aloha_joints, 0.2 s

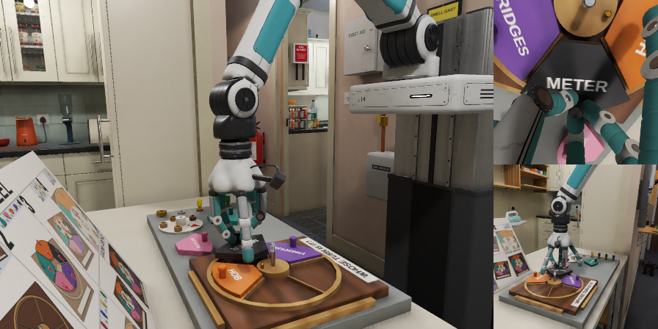R joints -11 54 95 0 31 42, 603 107 85, 0 0 -100, 86 -51 0, 7, tips 0 -10 146, 93 -31 144, 7 10 146, -8 10 146, -89 -29 145. Torso joints 838. Base. Camera 827 670 319, -39 -90 -16, -92 40 -3
[-0.191, 0.938, 1.656, 0.008, 0.546, 0.725, 0.05, 0.000, -0.010, 0.146, 0.093, -0.031, 0.144, 0.007, 0.010, 0.146, -0.008, 0.010, 0.146, -0.089, -0.029, 0.145, 0.838, 0.000, 0.000, 0.000]

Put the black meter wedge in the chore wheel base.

[-0.193, 0.949, 1.650, 0.008, 0.539, 0.725, 0.00, 0.000, 0.004, 0.138, 0.093, -0.031, 0.144, 0.000, 0.000, 0.140, -0.001, 0.001, 0.140, -0.089, -0.029, 0.145, 0.838, 0.000, 0.000, 0.000]
